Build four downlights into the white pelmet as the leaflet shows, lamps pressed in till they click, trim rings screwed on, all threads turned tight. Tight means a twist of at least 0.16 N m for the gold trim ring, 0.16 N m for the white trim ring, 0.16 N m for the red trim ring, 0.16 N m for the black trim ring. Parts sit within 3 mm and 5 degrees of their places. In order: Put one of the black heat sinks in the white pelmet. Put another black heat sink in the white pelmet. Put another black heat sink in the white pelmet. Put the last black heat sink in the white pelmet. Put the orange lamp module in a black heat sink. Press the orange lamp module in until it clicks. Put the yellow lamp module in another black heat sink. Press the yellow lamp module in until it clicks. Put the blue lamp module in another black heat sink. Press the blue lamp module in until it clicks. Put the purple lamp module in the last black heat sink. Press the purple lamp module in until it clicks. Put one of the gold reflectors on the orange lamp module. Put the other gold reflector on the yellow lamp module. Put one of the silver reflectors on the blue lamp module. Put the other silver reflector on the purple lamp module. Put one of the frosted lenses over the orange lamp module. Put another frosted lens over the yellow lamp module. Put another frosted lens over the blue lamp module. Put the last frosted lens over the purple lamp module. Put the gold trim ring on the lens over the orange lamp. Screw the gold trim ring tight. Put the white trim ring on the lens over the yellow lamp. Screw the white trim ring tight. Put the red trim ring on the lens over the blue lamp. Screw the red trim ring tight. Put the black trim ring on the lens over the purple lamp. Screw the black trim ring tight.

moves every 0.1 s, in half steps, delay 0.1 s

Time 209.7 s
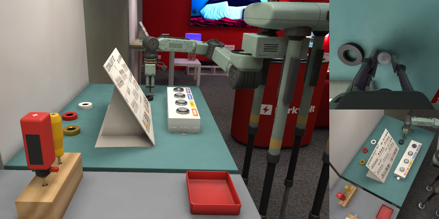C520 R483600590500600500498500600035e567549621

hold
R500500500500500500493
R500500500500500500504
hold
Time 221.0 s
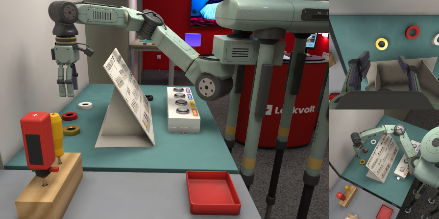C520 R423566469500600500498500600074e485515534

R492550488e464562514
R489566485e457578513
R489562485500498500500e461576508
R493538493e477550505
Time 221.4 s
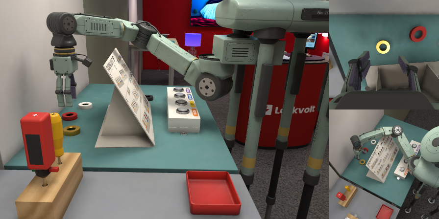C520 R421576467500600500498500600074e479525536

R497514497
hold
hold
hold
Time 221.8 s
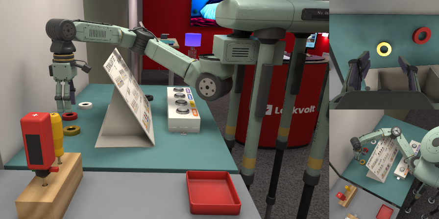C520 R421579466500600500497500600074e476531536

Re510476496
Re520452492
Re526440487
Re526440484
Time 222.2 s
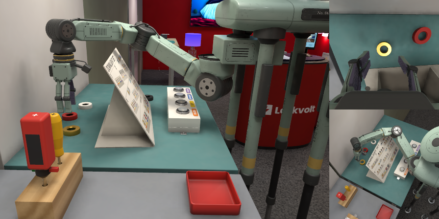C520 R421579466500600500497500600074e478527535

Re525448483
Re517464486
hold
hold
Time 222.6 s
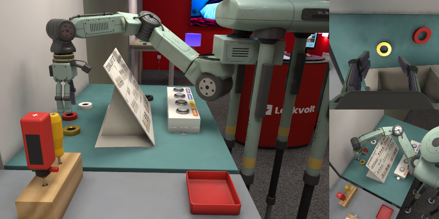C520 R421579466500600500497500600074e482516532

hold
R500538500500502500500e482540516
R499568499e468574527
R499560499e474564524
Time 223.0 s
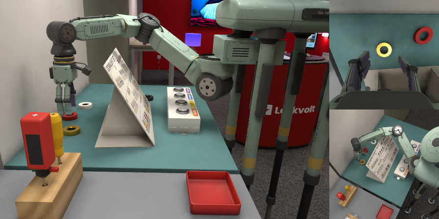C520 R421583466500600500498500600074e481518533

R499520499
hold
hold
R499502501
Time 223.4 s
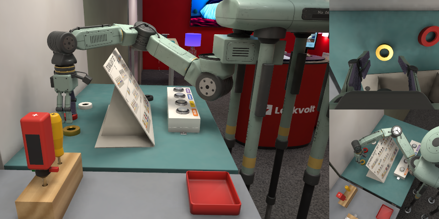C520 R421588466500600500498500600074e478526536

Re509482495
Re515462486
Re521450481
Re518458481
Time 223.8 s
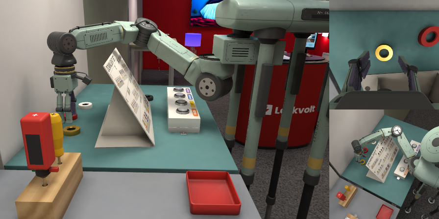C520 R420588466500600500498500600074e479523534

hold
hold
hold
R500524500e490526512
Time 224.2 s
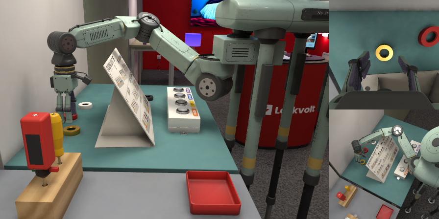C520 R420588466500600500498500600074e482517532

R501546501e479550522
R501542501e482544519
hold
hold
